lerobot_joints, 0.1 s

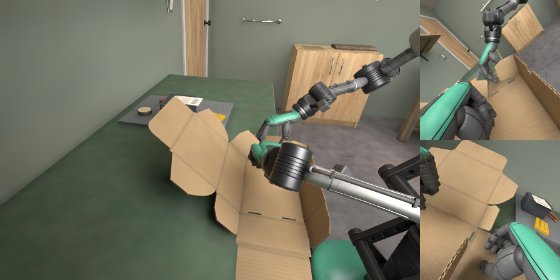R joints 20 42 -42 113 11 -55 65, 491 -121 20, 16 27 -95, 99 -9 14, 20, tips 15 29 124, 21 64 125, 4 64 125, -13 65 122, -27 67 109. L joints 49 32 -52 75 105 -60 -78, 523 50 50, 9 -34 -94, 1 94 -34, 0, tips 21 -44 80, 17 -49 125, 6 -43 74, -10 -40 66, -22 -39 60. Torso joints 283. Base. Camera 620 532 425, 9 -85 -51, -99 -11 2
{"right_j1.pos": 20.0, "right_j2.pos": 42.1, "right_j3.pos": -41.9, "right_j4.pos": 113.2, "right_j5.pos": 11.3, "right_j6.pos": -55.1, "right_j7.pos": 64.5, "right_grip.pos": 21, "right_thumb_x.pos": 15.5, "right_thumb_y.pos": 29.4, "right_thumb_z.pos": 124.2, "right_index_x.pos": 21.0, "right_index_y.pos": 64.2, "right_index_z.pos": 125.3, "right_middle_x.pos": 4.5, "right_middle_y.pos": 64.3, "right_middle_z.pos": 125.3, "right_ring_x.pos": -12.5, "right_ring_y.pos": 64.9, "right_ring_z.pos": 121.8, "right_little_x.pos": -27.0, "right_little_y.pos": 66.7, "right_little_z.pos": 109.3, "left_j1.pos": 48.7, "left_j2.pos": 32.5, "left_j3.pos": -51.9, "left_j4.pos": 74.7, "left_j5.pos": 104.8, "left_j6.pos": -60.2, "left_j7.pos": -77.7, "left_grip.pos": 0, "left_thumb_x.pos": 21.4, "left_thumb_y.pos": -44.3, "left_thumb_z.pos": 80.3, "left_index_x.pos": 17.0, "left_index_y.pos": -48.9, "left_index_z.pos": 124.8, "left_middle_x.pos": 6.1, "left_middle_y.pos": -43.5, "left_middle_z.pos": 74.5, "left_ring_x.pos": -10.0, "left_ring_y.pos": -40.4, "left_ring_z.pos": 66.1, "left_little_x.pos": -22.0, "left_little_y.pos": -38.5, "left_little_z.pos": 59.6, "t1.pos": 283.4, "forward.pos": 0.0, "left.pos": 0.0, "turn_left.pos": 0.0}

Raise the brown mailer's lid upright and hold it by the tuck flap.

{"right_j1.pos": 19.9, "right_j2.pos": 41.3, "right_j3.pos": -42.5, "right_j4.pos": 111.7, "right_j5.pos": 10.5, "right_j6.pos": -54.5, "right_j7.pos": 64.4, "right_grip.pos": 21, "right_thumb_x.pos": 15.1, "right_thumb_y.pos": 29.7, "right_thumb_z.pos": 124.6, "right_index_x.pos": 21.0, "right_index_y.pos": 64.1, "right_index_z.pos": 125.3, "right_middle_x.pos": 4.5, "right_middle_y.pos": 64.5, "right_middle_z.pos": 125.4, "right_ring_x.pos": -12.5, "right_ring_y.pos": 64.9, "right_ring_z.pos": 121.8, "right_little_x.pos": -27.1, "right_little_y.pos": 66.8, "right_little_z.pos": 109.3, "left_j1.pos": 48.1, "left_j2.pos": 40.6, "left_j3.pos": -50.6, "left_j4.pos": 86.3, "left_j5.pos": 102.1, "left_j6.pos": -54.1, "left_j7.pos": -61.4, "left_grip.pos": 0, "left_thumb_x.pos": 21.4, "left_thumb_y.pos": -44.4, "left_thumb_z.pos": 80.3, "left_index_x.pos": 17.0, "left_index_y.pos": -48.7, "left_index_z.pos": 124.8, "left_middle_x.pos": 6.2, "left_middle_y.pos": -43.9, "left_middle_z.pos": 75.0, "left_ring_x.pos": -10.0, "left_ring_y.pos": -40.4, "left_ring_z.pos": 66.1, "left_little_x.pos": -21.7, "left_little_y.pos": -38.6, "left_little_z.pos": 59.7, "t1.pos": 282.8, "forward.pos": -0.3, "left.pos": 0.0, "turn_left.pos": 0.0}
